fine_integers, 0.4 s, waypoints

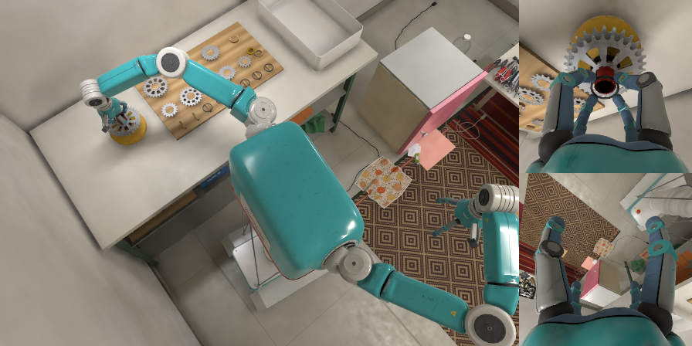R 375 -305 283, 0 0 -100, 0 100 0, 126, tips 0 -73 123, 72 0 123, 0 72 123, -72 0 123. L -367 640 113, 9 15 -98, -95 -30 -13, 38, tips 0 25 123, 27 0 123, 0 -26 123, -25 0 123. Base. Camera -237 -268 1332, 17 33 -93, 87 -49 -1
37510,-30451,28252,41,31416,23,12610,0,-7258,12321,7239,0,12327,0,7240,12327,-7241,0,12327,-36716,63957,11304,-23934,17449,254,3789,0,2518,12272,2655,0,12265,0,-2610,12317,-2505,0,12265,0,0,0

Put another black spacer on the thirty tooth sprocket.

37549,-30445,28237,-3,31438,6,12610,0,-7253,12323,7235,0,12329,0,7235,12329,-7235,0,12329,-36490,64372,10891,-23832,17359,270,2353,0,2343,12208,2455,100,12265,0,-2296,12220,-2405,100,12265,-4,0,7
